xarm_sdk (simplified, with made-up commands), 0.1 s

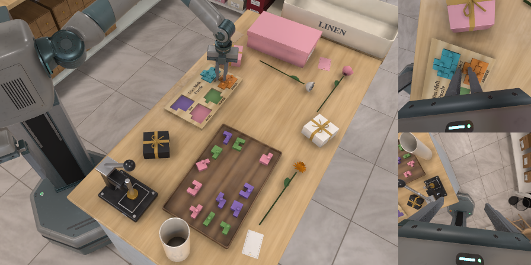R 520 1 402, 0 0 -100, 0 -100 0, 128. L 125 815 33, 0 0 -100, 55 83 0, 21. Base. Camera 1048 244 1142, -51 25 -82, 45 89 0
right.set_servo_cartesian([520.0, 0.8, 401.7, 179.9, 0.1, 0.0])
right.set_gripper_position(850)
left.set_servo_cartesian([125.0, 814.8, 33.0, 180.0, -0.2, 146.3])
left.set_gripper_position(139)
base.move(0.0, 0.0, 0.0)

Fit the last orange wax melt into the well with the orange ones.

right.set_servo_cartesian([520.0, 1.4, 401.7, 180.0, 0.0, 0.0])
left.set_servo_cartesian([125.1, 815.3, 33.2, 180.2, -0.1, 146.3])
left.set_gripper_position(177)
base.move(-0.1, 0.0, 0.0)
